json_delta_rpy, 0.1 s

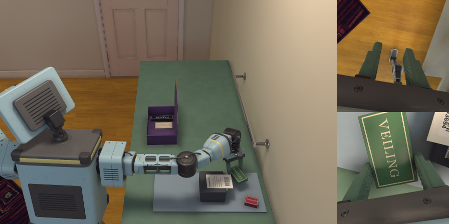R 158 -847 80, -33 -15 -93, -49 87 3, 62. L 485 295 144, 13 -1 -99, 3 -100 1, 34. Base. Camera -1002 -576 1435, 77 6 -64, 6 -100 -1

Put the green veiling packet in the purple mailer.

{"right": {"position": {"x": -0.1, "y": 0.2, "z": 0.4}, "grip": 0.54}}
